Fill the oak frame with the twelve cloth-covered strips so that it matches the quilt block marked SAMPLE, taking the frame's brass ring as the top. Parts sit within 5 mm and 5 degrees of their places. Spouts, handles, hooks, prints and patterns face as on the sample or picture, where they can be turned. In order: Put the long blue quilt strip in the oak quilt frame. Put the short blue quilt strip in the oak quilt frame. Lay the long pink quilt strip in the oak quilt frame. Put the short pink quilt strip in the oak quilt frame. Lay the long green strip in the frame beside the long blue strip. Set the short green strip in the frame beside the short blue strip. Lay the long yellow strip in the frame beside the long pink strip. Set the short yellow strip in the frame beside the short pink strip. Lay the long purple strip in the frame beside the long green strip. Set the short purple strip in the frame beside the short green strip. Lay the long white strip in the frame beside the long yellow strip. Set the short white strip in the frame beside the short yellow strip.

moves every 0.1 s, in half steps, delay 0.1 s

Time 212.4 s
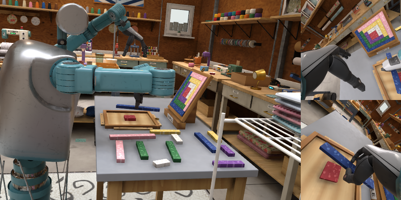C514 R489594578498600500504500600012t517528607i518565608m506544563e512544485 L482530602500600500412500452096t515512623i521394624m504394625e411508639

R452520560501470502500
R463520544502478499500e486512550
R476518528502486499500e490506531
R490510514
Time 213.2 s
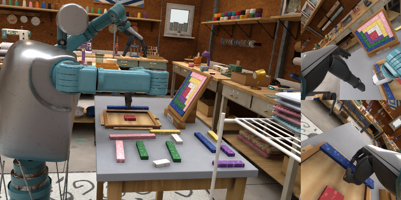C514 R478600593498600500480500598012t517528607i518565608m506544563e509548502 L482531602500600500412500452096t515512623i521394624m504394625e411508639

R499514498
R500514500
R500512500
R500514500
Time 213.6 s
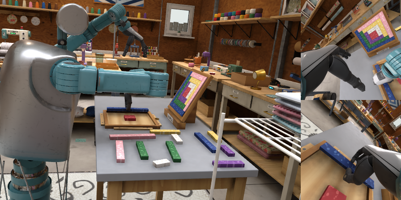C514 R477602593496600499480500598012t517528607i518565608m506544563e508549502 L482531602500600500412500452096t515512623i521394624m504394625e411508639

R500518500
R499516503
R498510505
R500504504
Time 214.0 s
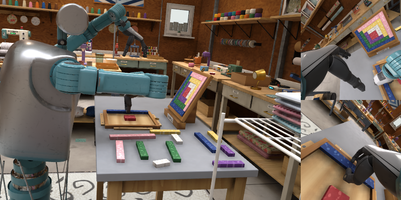C514 R477605593496600499480500598012t517528607i518565608m506544563e508551502 L482531602500600500412500452096t515512623i521394624m504394625e411508639

Rt500505497m500501499
hold
hold
Rt500502499i500497499
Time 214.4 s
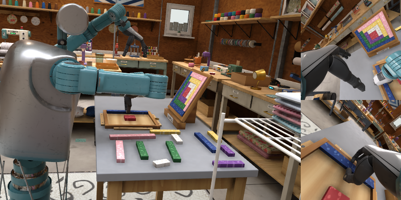C514 R477606594496600499480500598012t517528607i518565608m506545562e508551502 L482531602500600500412500452096t515512623i521394624m504394625e411508639

Rt500499500i500499500m500499501
Ri500501500
Rt500498500i500502500
Rt500497500i500503500
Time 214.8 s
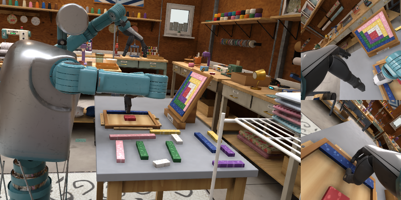C514 R477605594496600499480500598013t517527607i518565608m506544563e508551502 L482531602500600500412500452096t515512623i521394624m504394625e411508639

Rt499496500i499505500m500499504
Rm500499507
Rm500499507
Rm500500506
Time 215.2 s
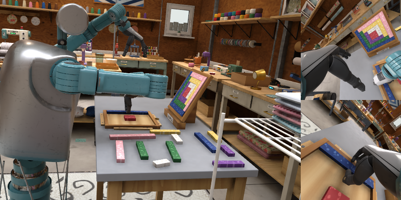C514 R477605594496600499480500598018t516523607i517570608m506543568e508551502 L482531602500600500412500452096t515512623i521394624m504394625e411508639

hold
R500496500
R500484500
R505472490500502500500
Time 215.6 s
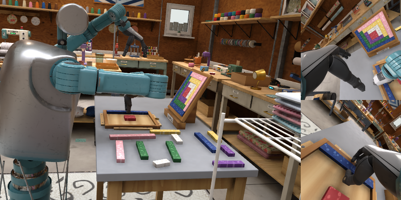C514 R477605594496600499480500598019t516523607i517570608m506543573e508551502 L482531602500600500412500452096t515512623i521394624m504394625e411508639

R512462474499510498500m500500501
R524458455499518498500
R536462436500528496500m500500501
R546474423500534496500m500500501e517470419
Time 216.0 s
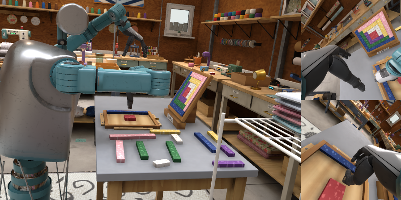C514 R481597586498600499490500599019t516523607i517570608m506543573e510547497 L482531602500600500412500452096t515512623i521394624m504394625e411508639

R550486417499536496500
R555496418499536496500
R556500420498536494500
R559500423498536494500
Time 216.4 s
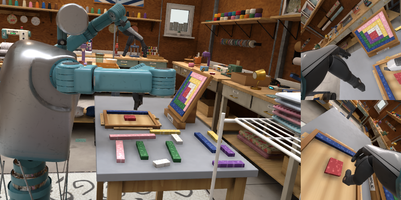C514 R492594569501600500516500599019t516523607i517570608m506543574e513543479 L482531602500600500412500452096t515512623i521394624m504394625e411508639

R562500426498536494500e494492426
R565500427498536494500
R565500429496536495500
R568500430496536495500
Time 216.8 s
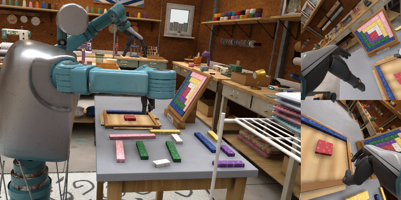C514 R506594553505600498542500591019t516523607i517570608m506543574e512542462 L482531602500600500412500452096t515512623i521394624m504394625e411508639

R571500433496536495500
R574500436496536495500
R576500440496536495500e486494462
R577502442494536496500
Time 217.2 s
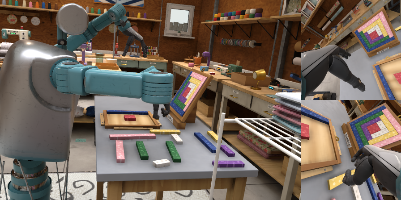C514 R521594538507600494565500576019t516523607i517570608m506543574e508543450 L482531602500600500412500452096t515512623i521394624m504394625e411508639

R580500445494536496500
R582502446494536496500
R584500450496536495500
R584506452496536495500
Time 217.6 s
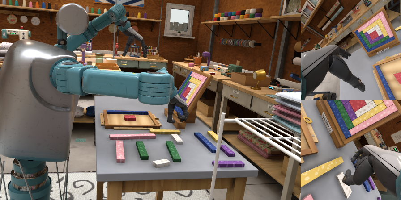C514 R539594526507599489583501556019t516523607i517570608m506543574e506542445 L482531602500600500412500452096t515512623i521394624m504394625e411508639

R588516455495536498500e503500509
R585524460495536498500e509502518
R577524465495532498500e511506524
R561524475495524498500e508508523
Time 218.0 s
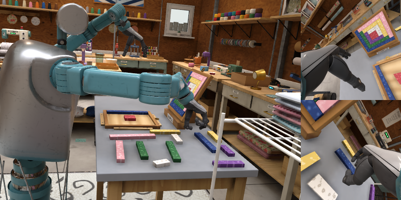C514 R557598517505599484595501532019t516523607i517570608m506543574e507543446 L482531602500600500412500452096t515512623i521394624m504394625e411508639

R543518484497516497500
R524514491499510498500
hold
hold
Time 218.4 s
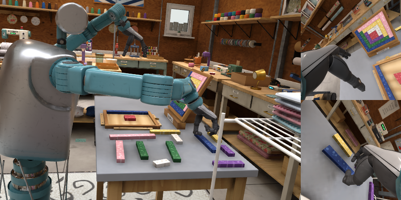C514 R565602513503598481598501521019t516523607i517570608m506543574e508545450 L482531602500600500412500452096t515512623i521394624m504394625e411508639

hold
hold
R500518500
R499532503499500498500
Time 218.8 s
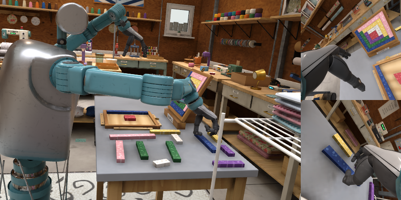C514 R565602513504598482598500521019t516523607i517570608m506543574e508545450 L482531602500600500412500452096t515512623i521394624m504394625e411508639

R499532503
R500522500
hold
R500502500
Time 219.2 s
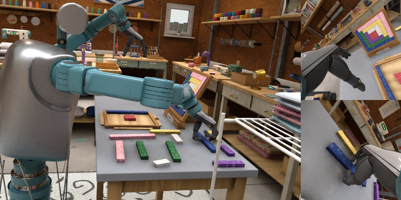C514 R565608514504598481598500521019t516523607i517570608m506543574e509547451 L482531602500600500412500452096t515512623i521394624m504394625e411508639

R500500500
hold
Rt501503500i501497500
R500500500t501505500i501495500
Ri501495500
Ri500495500
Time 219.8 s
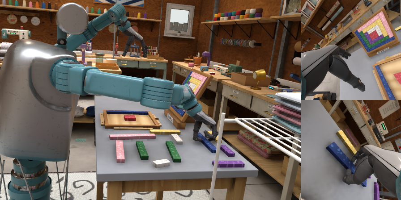C514 R565608513505598481598500521014t517526607i518567608m506543574e509547451 L482531602500600500412500452096t515512623i521394624m504394625e411508639

Rt500499500i500499500
Rt500499499i500498499m500500499
Rt500502498i501496497m500500497
Rt500504498i501495497
Rm500500497
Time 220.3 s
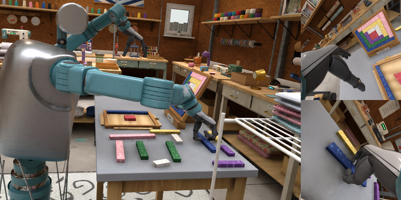C514 R565608514504598481598500521012t517527606i518564607m506543572e509547451 L482531602500600500412500452096t515512623i521394624m504394625e411508639

Rt500505499i500495499m500500497
R500498500m500500497
R500490500i501494498m500500497
R498478501m500500497
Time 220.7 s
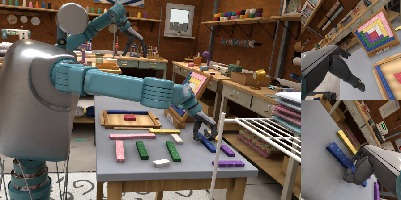C514 R565607514504598481598500521011t517528607i517565608m506543569e509547451 L482531602500600500412500452096t515512623i521394624m504394625e411508639

R492466501
R479458501m500500497
R453460505
R428466507e494480483
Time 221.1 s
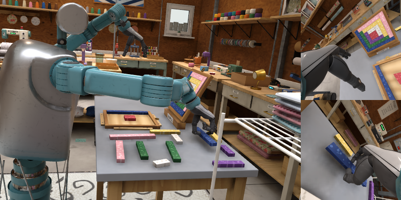C514 R561600514505598481598499521011t517528607i518564608m506543565e508545450 L482531602500600500412500452096t515512623i521394624m504394625e411508639

R409472513m500501498
R397476517501500502500
R392486521
R392496525
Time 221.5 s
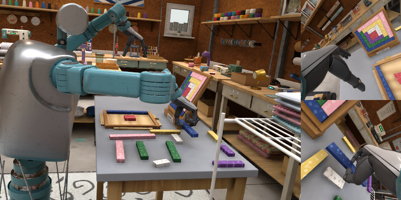C514 R542594517505598482598499522012t517528607i518564608m506544563e507542447 L482531602500600500412500452096t515512623i521394624m504394625e411508639

R394500531501500502500e513494536
R395502534e516492549
R397502538501502502500e519494568
R396500543e519486585
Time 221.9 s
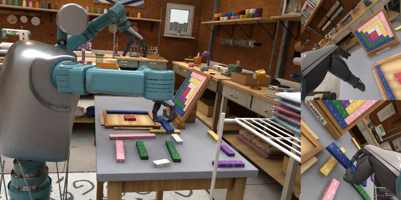C514 R519594523505598483598499521012t517528607i518564608m506544563e509541453 L482530602500600500412500452096t515512623i521394624m504394625e411508639

R398502548e515466603
R402500551e504442616
R404500553501500502500e488432624
R406498556e473426627
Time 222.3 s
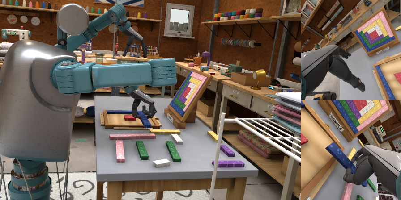C514 R498594534504598483598499521012t517528607i518564608m506544563e512534474 L482531602500600500412500452096t515512623i521394624m504394625e411508639

R409500559e456430629
R413502564e448450624
R414504568e447482616
R417508569e448510607
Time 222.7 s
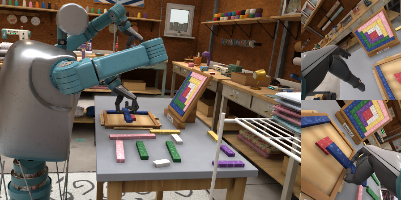C514 R478595547504598483598499521012t517528607i518564608m506544563e504521502 L482531602500600500412500452096t515512623i521394624m504394625e411508639

R426514566503500501500e459550592
R437520560e472578574
R455522545e479576553
R470518528
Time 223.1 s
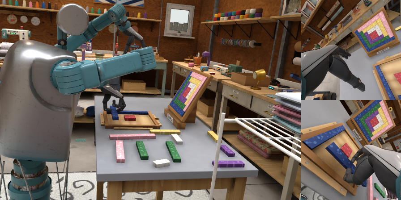C514 R463598560504599484598500520012t517528607i518564608m506544563e495529522 L482531602500600500412500452096t515512623i521394624m504394625e411508639

R486510514
hold
hold
hold
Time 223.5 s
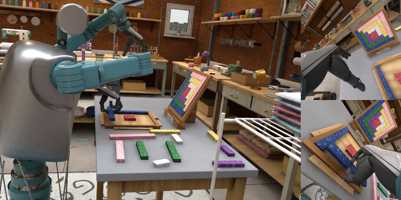C514 R461600563504599484598500521012t517528607i518564608m506544563e492535527 L482531602500600500412500452096t515512623i521394624m504394625e411508639

R502508499498500505500
R502514499495500508500
R502516499
R502514499499500503500
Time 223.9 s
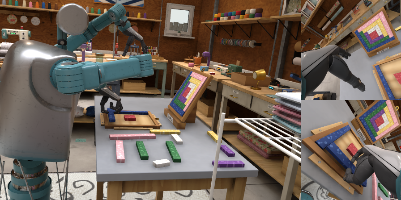C514 R461602563500598482598504521012t517528607i518564608m506544563e493536526 L482531602500600500412500452096t515512623i521394624m504394625e411508639

R500514500e502516499
R500514500e504524499
R497514499e501528502
R496510500e501524502
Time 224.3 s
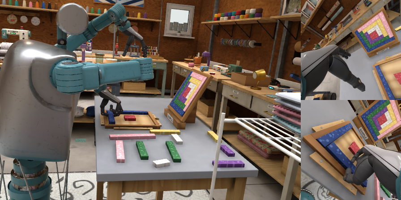C514 R461605563500598482598504521012t517528607i518564608m506544563e494539526 L482531602500600500412500452096t515512623i521394624m504394625e411508639

Re499514503
hold
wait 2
Rt500502499i500497499
Rt499500500i500499500
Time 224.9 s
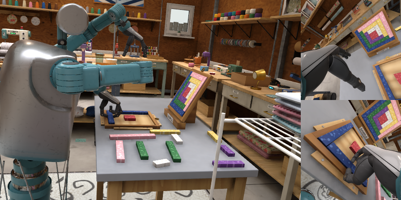C514 R460606563500598482598504521012t517528607i518565608m506544563e494543526 L482531602500600500412500452096t515512623i521394624m504394625e411508639

Rt500499500i500501500
Rt500498500i500502500
Rt500497501i500503500
Rt500496500i500503500
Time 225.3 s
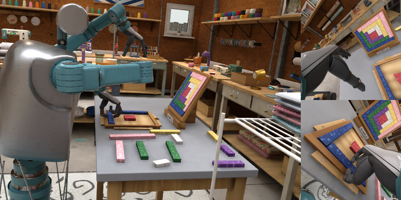C514 R460606563500598482598504521014t517526607i518566608m506544563e494543526 L482531602500600500412500452096t515512623i521394624m504394625e411508639

Rt500495500i500504500
Rt500495500
Rt500499500m500499504
Rm500499507
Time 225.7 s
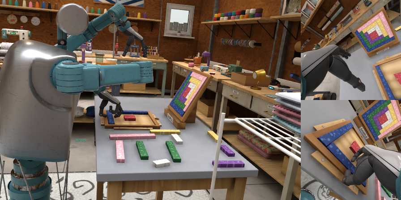C514 R460606563500598482598504521021t517521607i518570608m506544563e494543526 L482531602500600500412500452096t515512623i521394624m504394625e411508639

R500496500i499500499m500499507
R500486500
R506472500500498500500t500501500m500500503
R516460498500490500500m500500503
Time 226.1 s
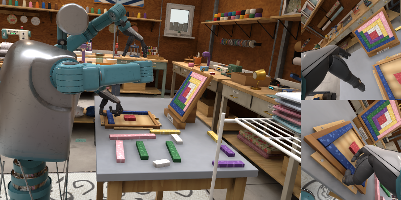C514 R460604563500598482598504521019t517522607i517570607m506543570e494542526 L482531602500600500412500452096t515512623i521394624m504394625e411508639

R533458496502480499500m500500503e525456463
R547464493504470500500e534452443
R557474492504466500500
R560486489504462500500
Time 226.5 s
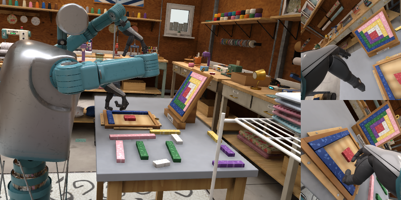C514 R468595562502599484593504537019t517523607i517570607m506543574e499534518 L482530602500600500412500452096t515512623i521394624m504394625e411508639

R560496484503462501500
R559500480503462501500
R557500477505462502500
R556498473505462502500
